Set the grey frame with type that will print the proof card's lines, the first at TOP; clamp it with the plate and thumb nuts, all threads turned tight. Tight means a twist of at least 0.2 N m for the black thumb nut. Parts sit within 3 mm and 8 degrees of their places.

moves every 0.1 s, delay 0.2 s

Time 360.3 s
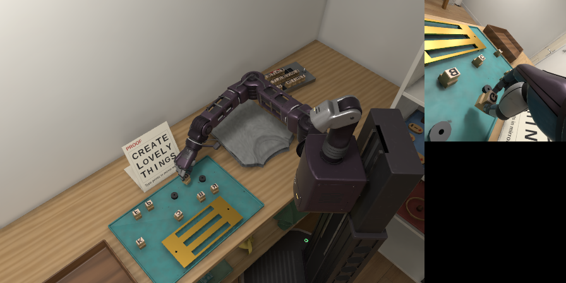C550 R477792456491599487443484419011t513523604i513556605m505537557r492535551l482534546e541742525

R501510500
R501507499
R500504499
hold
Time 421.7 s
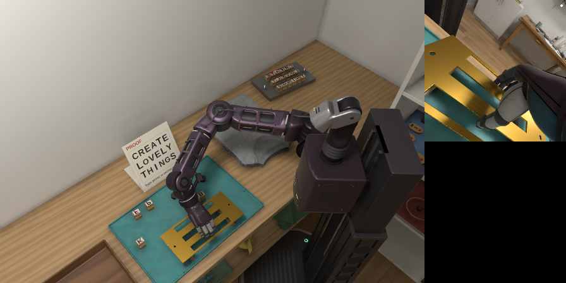C550 R494794408503600504567501426064t513500605i518576606m503576605r489576602l477574592e508731475

hold
hold
R501499499
hold
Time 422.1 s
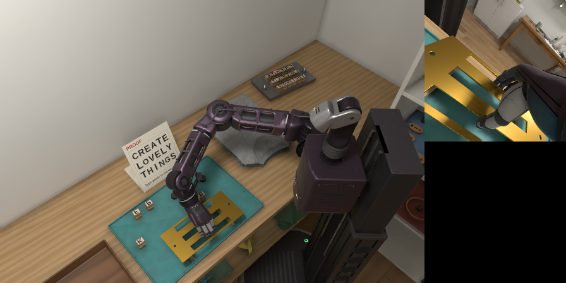C550 R494794408503600504567501426064t513500605i518576606m503576605r489576602l477574592e508731475

hold
R501489502499501500500t499512501
R500479506499503500500
R498471513500506500500
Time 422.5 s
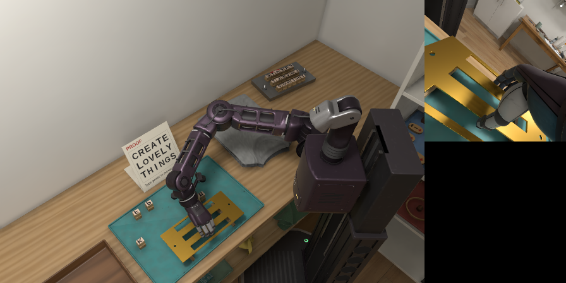C550 R494794408503600504567501426064t513500605i518576606m503576605r489576602l477574592e508731475

R497469521500509500500
R496463531500513500500e513475535
R495457539500517500500e519471542
R496454545500520500500e525471546
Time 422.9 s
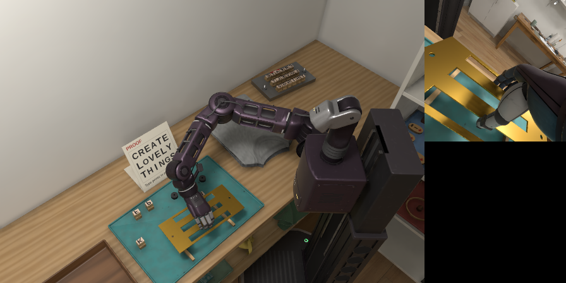C550 R494785412504600503562500422063t513500605i518576606m503576605r489576602l477574592e510726481

R497457548500521500500e529477547
R498459550500522500500e533480546
R498462550500523499500e536483543
R500465550500524499500e538487540
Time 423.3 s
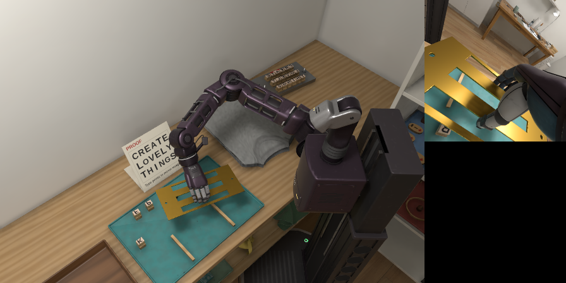C550 R492769429504600502541500409063t513500605i518576606m503576605r489576602l477574592e519715499

R501469551501525499500e540491538
R503474553501525500500e542496537
R505479554501526500500e543500534
R506486554500526500500e545504532
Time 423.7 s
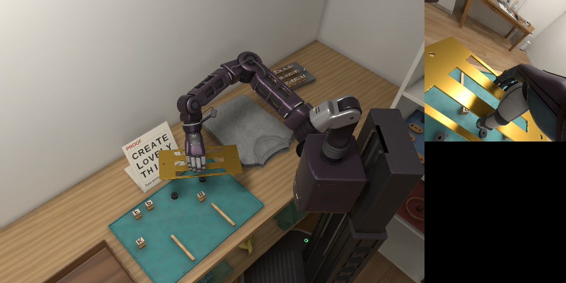C550 R491756449505600500510500400063t513500605i518576606m503576605r489576602l477574592e534710515

R507491554500527500500
R508495554500527500500
R510497553501527500500
R511498553501527499500
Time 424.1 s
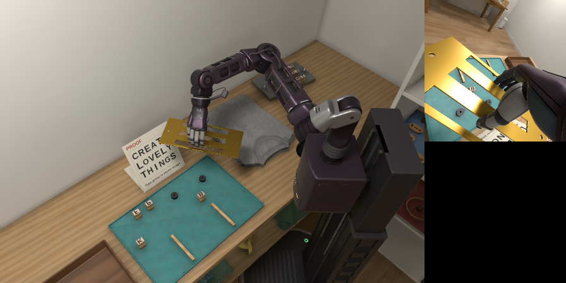C550 R493750468505600499479500402063t513500605i518576606m503576605r489576602l477574592e552712527

R513498553501527499500
R515498553501527500500
R518499550501526500500
R519499544501524500500
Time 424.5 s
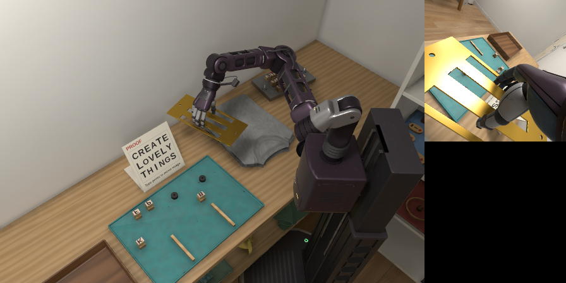C550 R498749492505600497441500419063t513500605i518576606m503576605r489576602l477574592e568721535

R519499537501521500500
R518500532501519500500
R518501527501516500500
R518501523501514500500
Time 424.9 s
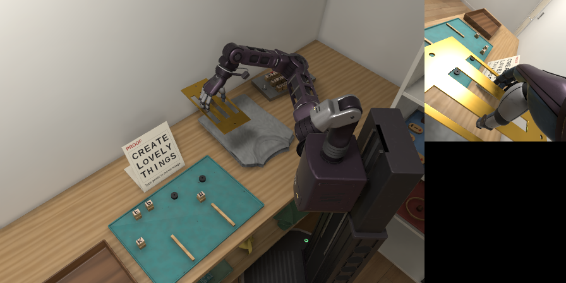C550 R505750510503600495418500442063t513500605i518576606m503576605r489576602l477574592e581732538

R518501520501513499500
R519502520501514499500
R526505526500518500500e537502496
R535509533500522500500e548503492
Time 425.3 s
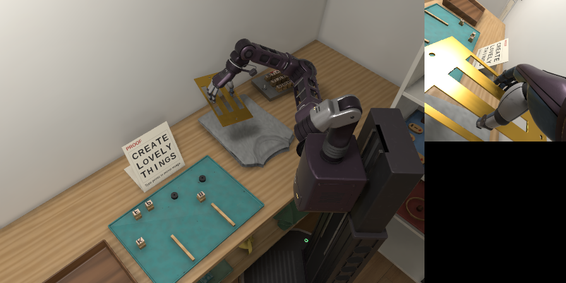C550 R511750519502600495409500458063t513500605i518576606m503576605r489576602l477574592e590737538

R543512538500525500500e556499487
R545513538500525500500e558493482
R545515538500524500500e557485478
R545516538501523499500e550484475
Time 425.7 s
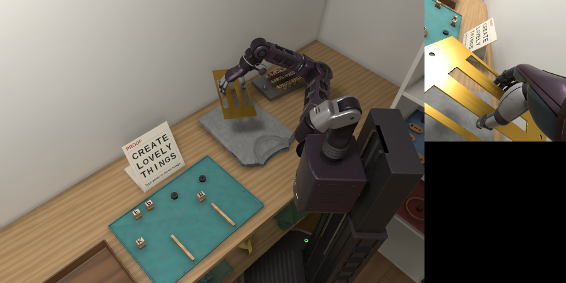C550 R522753530501600495402500482063t513500605i518576606m503576605r489576602l477574592e607738535

R545517538501523499500e542493477
R545519539501523500500e536499477
R545520539500522500500e530504479
R545521540500521500500
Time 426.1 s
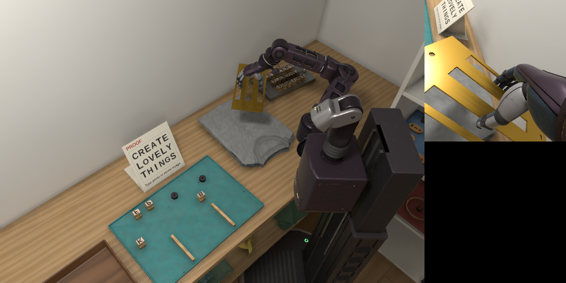C550 R542760547499600495402500518063t513500605i518576606m503576605r489576602l477574592e627734526

R541520543500520499500
R537520546501520499500
R533520549501519499500
R532521550501519500500
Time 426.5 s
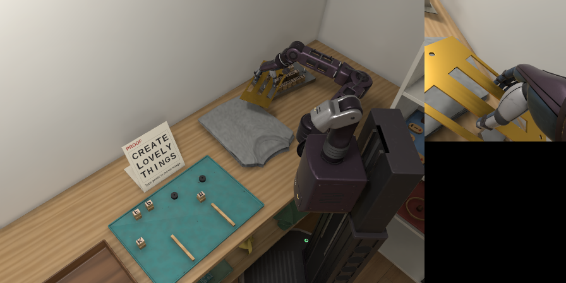C550 R560769563497600495411500546063t513500605i518576606m503576605r489576602l477574592e636735518

R532521551500518500500
R532522550500518499500e488513509
R531525549501517499500e485513511
R529527546501516499500t499511500i499495500r501497501
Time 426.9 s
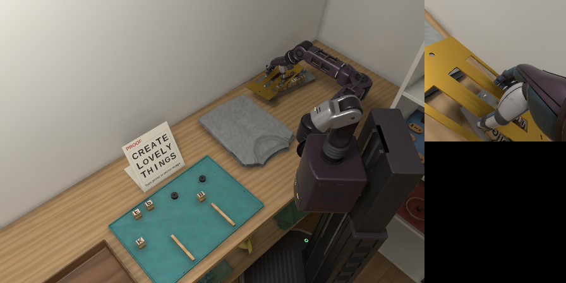C550 R574777582496600495425500567063t513500605i518576606m503576605r489576602l477574592e636737518

R525526539501514500500
R519521531501511500500
R512515521501507499500
R506509512501504499500i500495500m501497500r500499500
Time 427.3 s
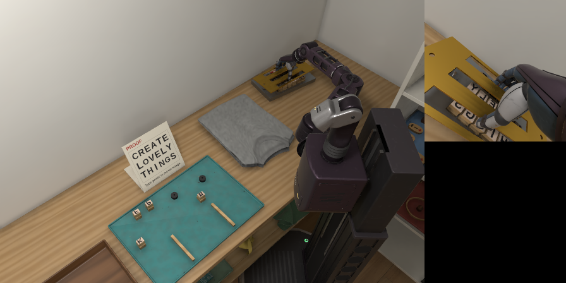C550 R586788600495600496441501581063t512500605i517576606m503576605r490576602l477574592e630742523

R501503505
R499499501501501500500
R498498499
hold
